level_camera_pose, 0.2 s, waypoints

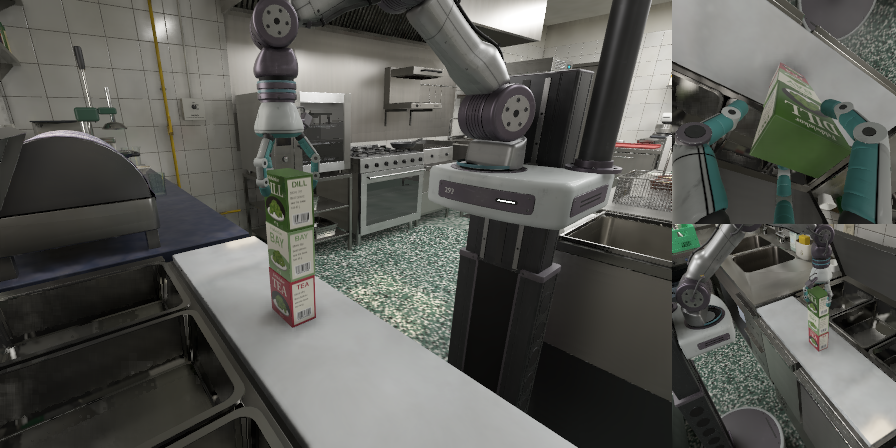R -90 105 539, 0 100 0, 60 0 -80, 79, tips 0 -46 123, 40 23 123, -41 23 123. Camera 371, 0 31 95, 100 1 0
R477526385500600500560500420079t500500500i500500500m500500500

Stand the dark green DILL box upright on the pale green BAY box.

R477523385i499500500m501500500
